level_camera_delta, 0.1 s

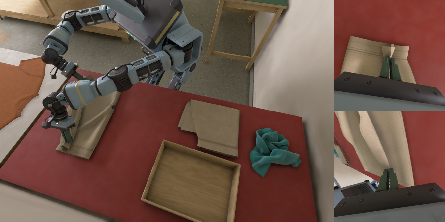R -510 801 715, 64 74 -19, -72 67 19, 4. L -495 806 331, 4 85 -53, -94 21 27, 5. Base. Camera 833, 0 85 53, 100 0 0

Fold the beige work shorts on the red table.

R499500501500500499515 L500501500501500501515 B500500500
